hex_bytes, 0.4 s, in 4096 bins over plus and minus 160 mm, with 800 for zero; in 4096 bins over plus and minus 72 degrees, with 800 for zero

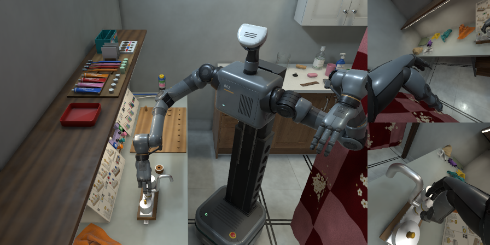R -173 1033 877, 0 100 0, 9 0 -100, 43, tips 17 17 123, 26 77 125, 6 77 124, -13 40 66. L 486 613 724, 0 100 0, 69 0 72, 96, tips 17 13 122, 29 -106 123, 6 -107 125, -18 -107 121. Base. Camera 1158, 0 60 80, 100 0 0

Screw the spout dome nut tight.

8017FA8098068066A48CB800800800800800800800800800800800800800800800800800800000800800800800800800800800800800800800800800800
